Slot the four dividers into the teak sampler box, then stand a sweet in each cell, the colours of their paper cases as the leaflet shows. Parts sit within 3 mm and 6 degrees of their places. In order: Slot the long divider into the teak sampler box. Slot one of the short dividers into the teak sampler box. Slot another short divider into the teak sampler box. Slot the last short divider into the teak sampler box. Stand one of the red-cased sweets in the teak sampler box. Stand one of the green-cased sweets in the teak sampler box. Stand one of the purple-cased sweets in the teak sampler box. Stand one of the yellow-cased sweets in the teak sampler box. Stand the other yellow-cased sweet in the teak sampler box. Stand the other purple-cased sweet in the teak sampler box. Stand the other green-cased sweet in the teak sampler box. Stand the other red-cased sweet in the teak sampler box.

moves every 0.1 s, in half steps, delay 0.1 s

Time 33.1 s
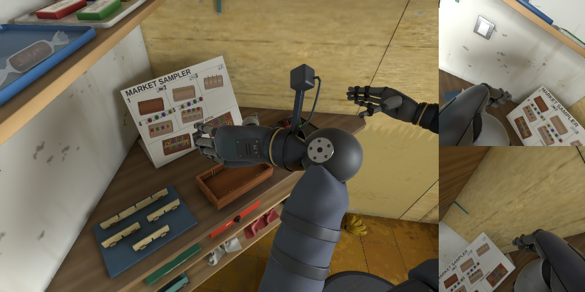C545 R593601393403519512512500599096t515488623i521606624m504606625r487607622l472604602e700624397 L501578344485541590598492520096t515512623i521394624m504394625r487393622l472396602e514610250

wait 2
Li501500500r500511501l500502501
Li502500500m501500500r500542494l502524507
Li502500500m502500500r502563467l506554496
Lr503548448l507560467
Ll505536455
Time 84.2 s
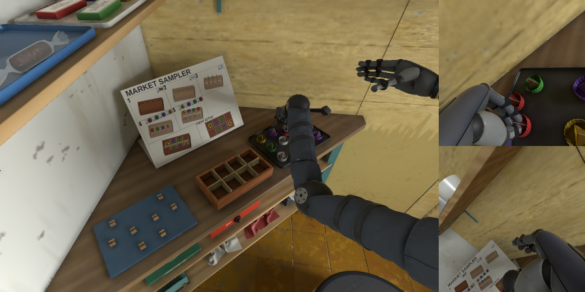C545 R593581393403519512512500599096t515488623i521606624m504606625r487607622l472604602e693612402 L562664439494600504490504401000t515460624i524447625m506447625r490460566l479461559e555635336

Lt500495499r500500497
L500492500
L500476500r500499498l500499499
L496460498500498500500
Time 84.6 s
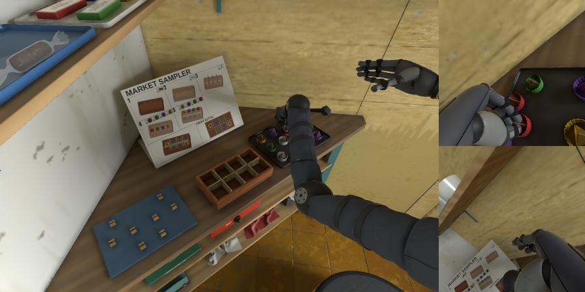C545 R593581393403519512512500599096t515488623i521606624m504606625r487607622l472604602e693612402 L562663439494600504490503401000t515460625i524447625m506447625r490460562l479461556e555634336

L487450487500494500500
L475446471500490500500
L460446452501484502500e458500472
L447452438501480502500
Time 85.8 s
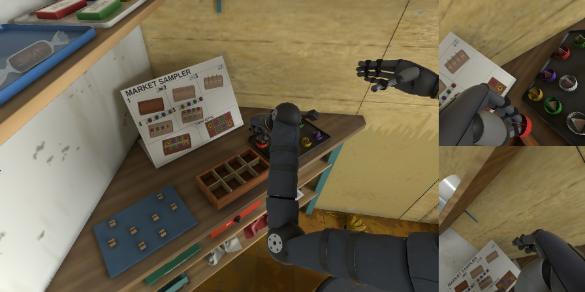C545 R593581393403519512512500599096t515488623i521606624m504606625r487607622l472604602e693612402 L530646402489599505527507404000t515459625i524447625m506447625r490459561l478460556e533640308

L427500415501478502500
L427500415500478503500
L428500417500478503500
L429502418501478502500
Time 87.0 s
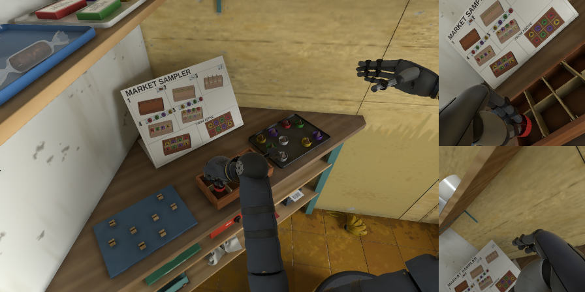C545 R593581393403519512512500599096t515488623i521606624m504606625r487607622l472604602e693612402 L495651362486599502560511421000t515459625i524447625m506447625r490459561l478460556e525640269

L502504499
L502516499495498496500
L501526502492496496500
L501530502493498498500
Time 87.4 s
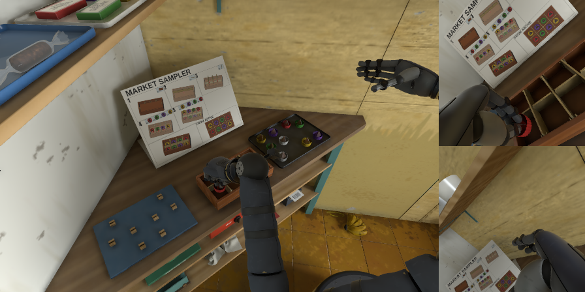C545 R593581393403519512512500599096t515488623i521606624m504606625r487607622l472604602e693612402 L495652362486599501561509421000t515459625i524447625m506447625r490459561l478460556e526641270

L503530500
L502526499
L500520500
L500510500
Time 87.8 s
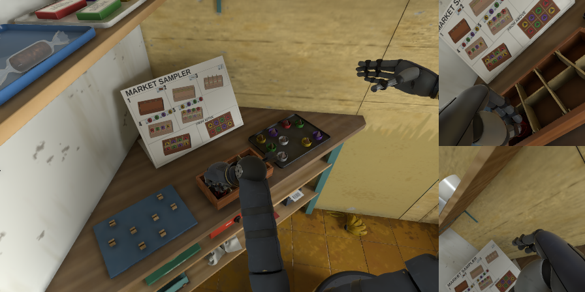C545 R593581393403519512512500599096t515488623i521606624m504606625r487607622l472604602e693612402 L495659362487599498561506421000t515459625i524447625m506447625r490459561l478460556e527642270

hold
hold
hold
Lt501497499i500501500m500502499
L500498500t500499500i500501500m500501500
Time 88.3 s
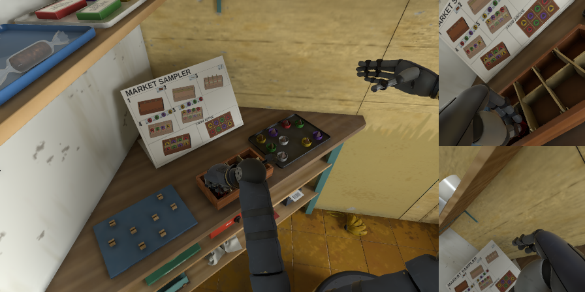C545 R593581393403519512512500599096t515488623i521606624m504606625r487607622l472604602e693612402 L495660362487599498561506421000t515459625i524447625m506447625r490459561l478460556e527643269

Lt500501500i500499500m500499500
L500496500t500503500i500498500m500497500
Lt500504500i500496500m500495500
L500496500t500506500i500494500m500493500r500500501l500500501
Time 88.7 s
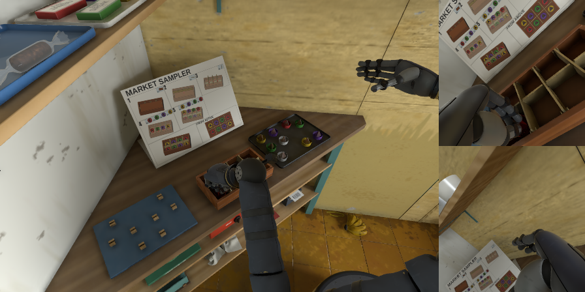C545 R593581393403519512512500599096t515488623i521606624m504606625r487607622l472604602e693612402 L495659362487599498561506421000t515461625i524446626m507446625r490459561l478460556e527642269

L500492500t500506500i500495500m500494500r500500502l500500502
L501486502t500504500l500501502
L506470508502498499500r500500502l501501502
L516456518502496499500r500500502l500500502
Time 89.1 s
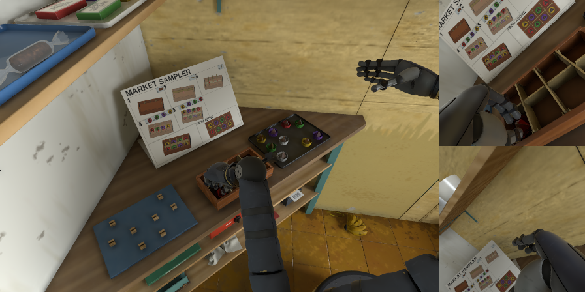C545 R593581393403519512512500599096t515488623i521606624m504606625r487607622l472604602e693612402 L495658362487599498561506421013t515467625i524440626m507439625r490459563l478460557e527642270

L534460537500492500500r500500502l500500502
L550470555499486498500
L564480572500484497500r500501501
L571488582502482499500
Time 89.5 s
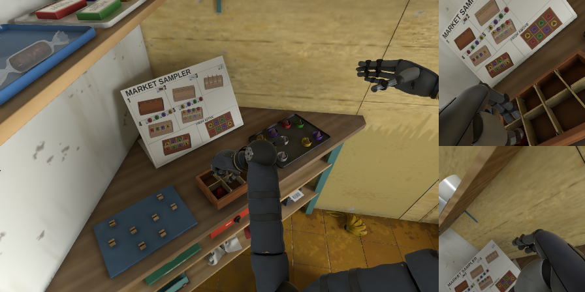C545 R593581393403519512512500599096t515488623i521606624m504606625r487607622l472604602e693612402 L502650369488599497566506425014t515468625i524440626m507439625r490459565l478461560e526642281

L575496584502482499500
L575498584502482499500
L575500584500482497500
L575500584500482497500
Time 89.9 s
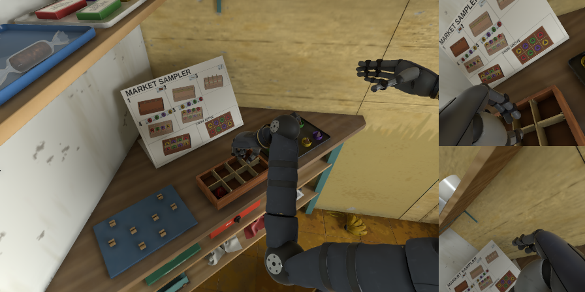C545 R593581393403519512512500599096t515488623i521606624m504606625r487607622l472604602e693612402 L517648387490599497576506435014t515468625i524440626m507439625r490460566l478461560e534643304

L576502582502482499500
L575506581502480499500e556482583
L568522574502482499500
L559536566502482499500
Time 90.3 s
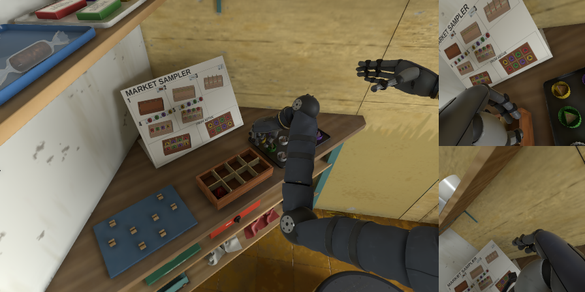C545 R593581393403519512512500599096t515488623i521606624m504606625r487607622l472604602e693612402 L534649405492600496584504447014t515468625i524440626m507439625r490460566l478461560e546641323

L545546551502484499500
L533542535502490499500
L516528518502494499500
L505510504
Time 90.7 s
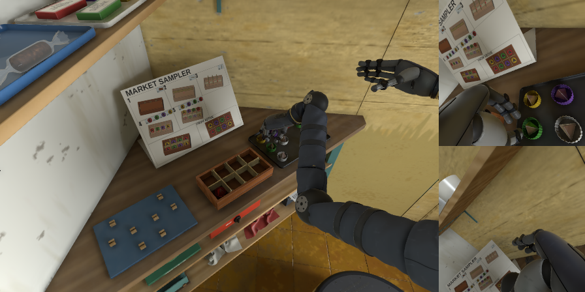C545 R593581393403519512512500599096t515488623i521606624m504606625r487607622l472604602e693612402 L544658416494600496590504456014t515468625i524440626m507439625r490460566l478461560e557639333

hold
L499500498
L500502500
L500512500500504500500
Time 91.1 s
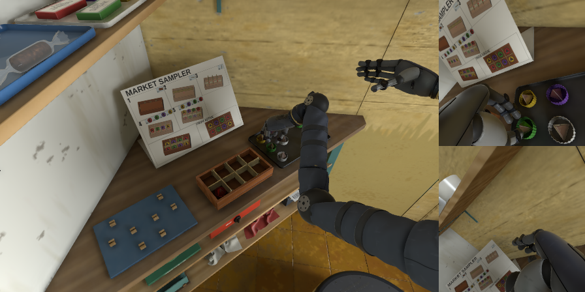C545 R593581393403519512512500599096t515488623i521606624m504606625r487607622l472604602e693612402 L545659417494600496590504458014t515468625i524440626m507439625r490460566l478461560e558640333

L497524500
L497526500
L499520498500502500500
L500510500
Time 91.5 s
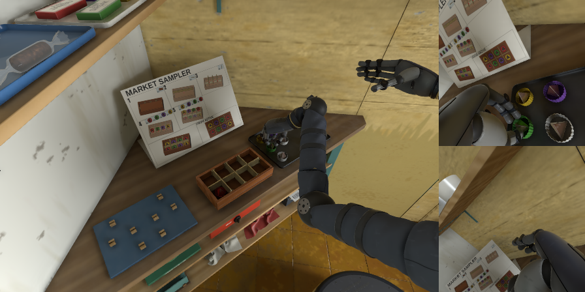C545 R593581393403519512512500599096t515488623i521606624m504606625r487607622l472604602e693612402 L544663417494600496590504456014t515468625i524440626m507439625r490460566l478461560e558641332

L500504500
hold
Lt500499500
Lt500494500i500505500m500504500
Li500506500m500505500
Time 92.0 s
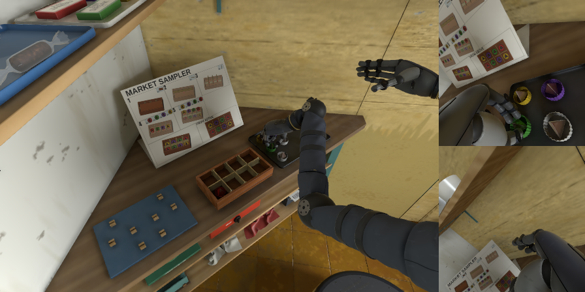C545 R593581393403519512512500599096t515488623i521606624m504606625r487607622l472604602e693612402 L544664417494600496589504455013t515468625i524440626m507439625r490460566l478461560e558642331

Lt500494500i499506500m500505500
Lt500494500i499506500m500506500
Li500504499m500501499
Lt501494497i499503498m499503498r500500499l501500499
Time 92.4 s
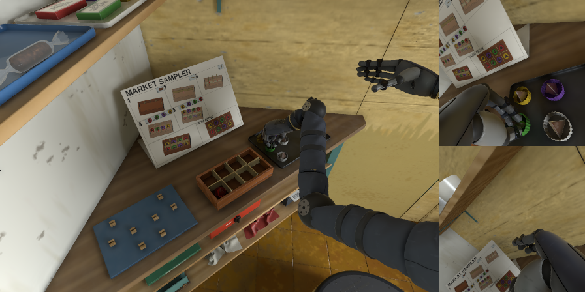C545 R593581393403519512512500599096t515488623i521606624m504606625r487607622l472604602e693612402 L544664417494600497589504455004t515463625i524445627m507443626r490460566l478461560e558642331

Lr500500498l501500497
L500500500t501495498i499503499m500504499r500500497
L500496500l500500498
L500484500r500499498l500499498
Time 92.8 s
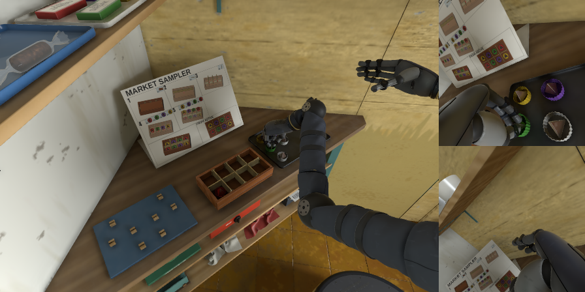C545 R593581393403519512512500599096t515488623i521606624m504606625r487607622l472604602e693612402 L544664417494600496589504455000t515459624i523447625m506445625r490460564l479461557e558642331

L499470498
L494456492500502500500
L485448481500506500500
L471444466501512502500
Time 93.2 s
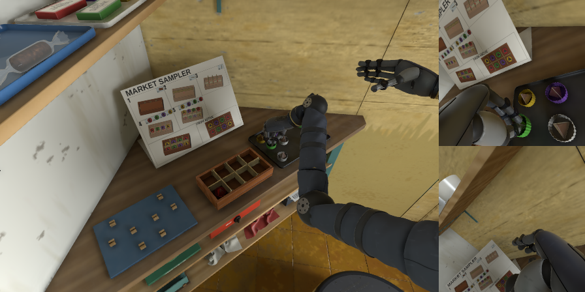C545 R593581393403519512512500599096t515488623i521606624m504606625r487607622l472604602e693612402 L544659416494600496589504455000t515459624i524448625m506446625r491459562l479460556e557640332

L458448449501516504500e445500462
L446462433501520504500e435506442
L438474424500522503500
L435488419500522503500
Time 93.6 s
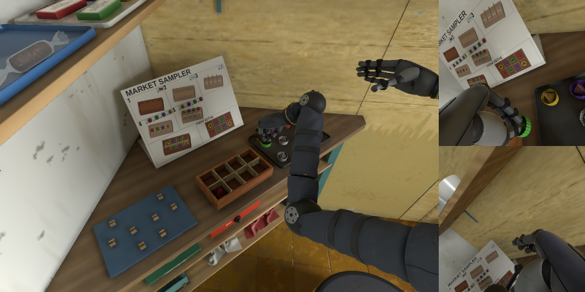C545 R593581393403519512512500599096t515488623i521606624m504606625r487607622l472604602e693612402 L535648406491600498583507445000t515459624i524448625m506446625r491459562l479460556e546641324

L434496417500520503500t499496499r499499499
L434500417500520503500
L434500417501520504500
L436508421501520504500
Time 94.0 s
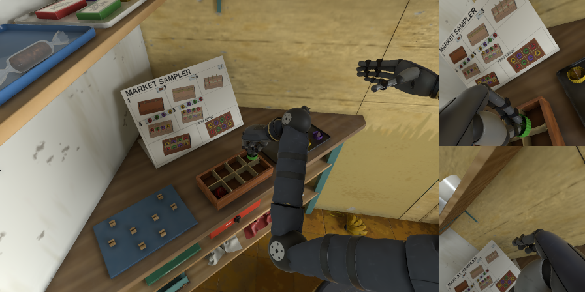C545 R593581393403519512512500599096t515488623i521606624m504606625r487607622l472604602e693612402 L521646389489599500573508432000t515459624i524448625m506446625r490459561l479460555e534644304

L440514425500520503500
L451520440500516503500
L466520456500512503500e485490428
L482514476
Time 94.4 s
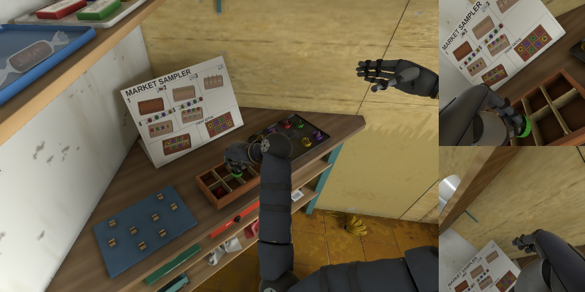C545 R593581393403519512512500599096t515488623i521606624m504606625r487607622l472604602e693612402 L508649373486599502563511423000t514459624i524448625m506446625r490458561l479460555e528643283

hold
hold
hold
L503510500496492498500
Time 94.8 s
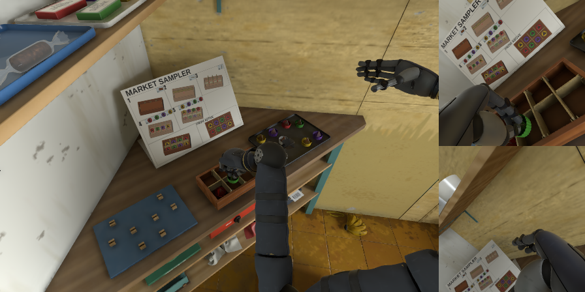C545 R593581393403519512512500599096t515488623i521606624m504606625r487607622l472604602e693612402 L506651370485599502560511421000t514459624i524448625m506446625r490458561l479460555e527642278

L503520500493486498500
L504526502494490499500
L501530502497496500500
L500530500
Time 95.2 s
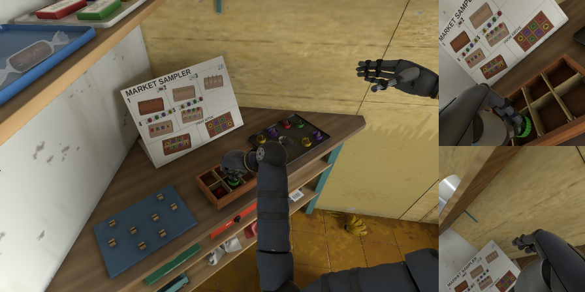C545 R593581393403519512512500599096t515488623i521606624m504606625r487607622l472604602e693612402 L507655370486599498566507425000t514459624i524448625m506446625r490458561l479460555e528644279

L502526499
L502516499
hold
hold
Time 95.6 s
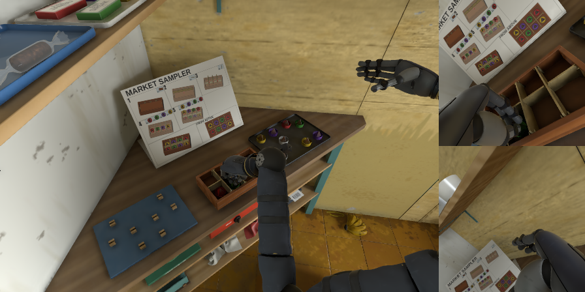C545 R593581393403519512512500599096t515488623i521606624m504606625r487607622l472604602e693612402 L507660370487599498566507425000t514459624i524448625m506446625r490458561l479460555e529645278

hold
Lt500497499i500502500m500502499
L500498500t500499500i500501500m500501500
L500496500t500501500i500499500m500499500
Lt500502500i500497500m500498500
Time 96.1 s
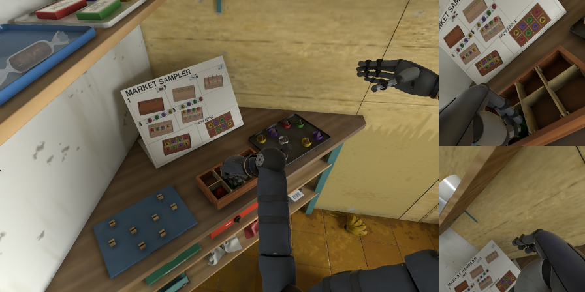C545 R593581393403519512512500599096t515488623i521606624m504606625r487607622l472604602e693612402 L507660370487599498566507425000t514460624i524448626m507446625r490458561l479460555e529645278

L500496500t500503500i500496500m500496500
Lt500505500i500495500m500495500
L500494500t500506500i500493500m500495500r500500502l500500502
L501490502m500497500r500501503
